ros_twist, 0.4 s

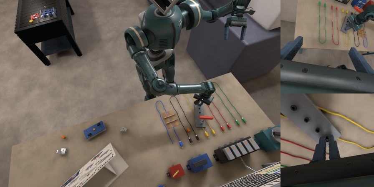R 502 -8 38, 2 0 -100, -93 -36 -1, 9. L 343 339 321, 58 -45 -68, -42 -88 23, 110. Base. Camera 700 -551 1025, -45 22 -87, 55 83 -7

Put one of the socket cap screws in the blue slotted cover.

right_twist: {linear: {x: -0.041, y: -0.109, z: 0.091}, angular: {x: 0.00, y: 0.00, z: 0.00}}
right_gripper: {position: 0.000}
left_twist: {linear: {x: 0.000, y: 0.000, z: 0.000}, angular: {x: 0.00, y: 0.00, z: 0.00}}
left_gripper: {position: 0.110}
cmd_vel: {linear: {x: 0.000, y: 0.000}, angular: {z: 0.000}}
